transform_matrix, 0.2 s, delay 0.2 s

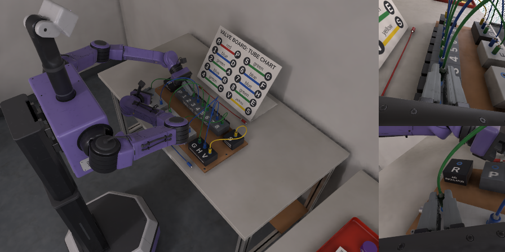R 448 195 906, 77 52 -37, 56 -83 0, 11. L 615 76 907, 7 -92 -39, -100 -8 -1, 11. Base. Camera -35 -938 2045, 34 56 -76, 84 -54 -2
right matrix: 0.304 0.562 0.769 0.448 0.209 -0.827 0.522 0.195 0.929 0.002 -0.369 0.906; gripper: 0.011
left matrix: 0.023 -0.997 0.075 0.615 -0.385 -0.078 -0.920 0.076 0.923 -0.007 -0.385 0.907; gripper: 0.011
base: 0.000 0.000 0.000

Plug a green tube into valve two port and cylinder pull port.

right matrix: 0.298 0.561 0.772 0.447 0.200 -0.828 0.524 0.196 0.933 -0.002 -0.359 0.896; gripper: 0.000
left matrix: 0.023 -0.997 0.075 0.615 -0.385 -0.078 -0.920 0.076 0.923 -0.007 -0.385 0.899; gripper: 0.000
